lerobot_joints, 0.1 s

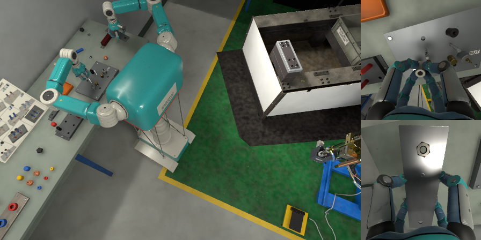R joints 78 64 -69 94 94 -90 2, 497 -300 139, -1 0 -100, 72 70 -1, 53, tips 0 -35 123, 34 0 122, 0 32 122, -31 0 122. L joints 84 35 -70 87 -91 91 17, 482 90 120, -1 -1 -100, 62 -78 0, 12, tips 0 13 122, 14 0 123, 0 -13 122, -11 0 122. Torso joints 453. Base. Camera -504 458 1298, 21 -33 -92, -85 -52 -1
{"right_j1.pos": 78.2, "right_j2.pos": 63.7, "right_j3.pos": -69.4, "right_j4.pos": 93.6, "right_j5.pos": 94.1, "right_j6.pos": -89.6, "right_j7.pos": 1.9, "right_grip.pos": 42, "right_thumb_x.pos": 0.0, "right_thumb_y.pos": -34.6, "right_thumb_z.pos": 122.5, "right_index_x.pos": 33.5, "right_index_y.pos": 0.0, "right_index_z.pos": 122.1, "right_middle_x.pos": 0.0, "right_middle_y.pos": 31.7, "right_middle_z.pos": 122.2, "right_ring_x.pos": -31.1, "right_ring_y.pos": 0.0, "right_ring_z.pos": 122.3, "left_j1.pos": 83.7, "left_j2.pos": 34.8, "left_j3.pos": -69.9, "left_j4.pos": 87.3, "left_j5.pos": -91.3, "left_j6.pos": 91.0, "left_j7.pos": 17.0, "left_grip.pos": 10, "left_thumb_x.pos": 0.0, "left_thumb_y.pos": 12.7, "left_thumb_z.pos": 122.0, "left_index_x.pos": 13.9, "left_index_y.pos": 0.0, "left_index_z.pos": 122.5, "left_middle_x.pos": 0.0, "left_middle_y.pos": -12.9, "left_middle_z.pos": 122.1, "left_ring_x.pos": -11.4, "left_ring_y.pos": 0.0, "left_ring_z.pos": 121.9, "t1.pos": 453.0, "forward.pos": 0.0, "left.pos": 0.0, "turn_left.pos": 0.0}

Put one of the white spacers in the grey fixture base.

{"right_j1.pos": 78.3, "right_j2.pos": 63.7, "right_j3.pos": -69.3, "right_j4.pos": 93.6, "right_j5.pos": 94.2, "right_j6.pos": -89.7, "right_j7.pos": 1.9, "right_grip.pos": 30, "right_thumb_x.pos": 0.0, "right_thumb_y.pos": -29.3, "right_thumb_z.pos": 121.5, "right_index_x.pos": 27.6, "right_index_y.pos": -3.0, "right_index_z.pos": 121.1, "right_middle_x.pos": 3.0, "right_middle_y.pos": 29.1, "right_middle_z.pos": 122.0, "right_ring_x.pos": -29.5, "right_ring_y.pos": -3.0, "right_ring_z.pos": 122.1, "left_j1.pos": 84.6, "left_j2.pos": 32.1, "left_j3.pos": -70.1, "left_j4.pos": 84.0, "left_j5.pos": -91.7, "left_j6.pos": 90.7, "left_j7.pos": 15.8, "left_grip.pos": 0, "left_thumb_x.pos": 0.0, "left_thumb_y.pos": 4.7, "left_thumb_z.pos": 117.5, "left_index_x.pos": -0.7, "left_index_y.pos": 1.0, "left_index_z.pos": 114.5, "left_middle_x.pos": 0.0, "left_middle_y.pos": -2.4, "left_middle_z.pos": 116.5, "left_ring_x.pos": 2.1, "left_ring_y.pos": 1.0, "left_ring_z.pos": 114.9, "t1.pos": 453.1, "forward.pos": 0.1, "left.pos": 0.0, "turn_left.pos": 0.0}
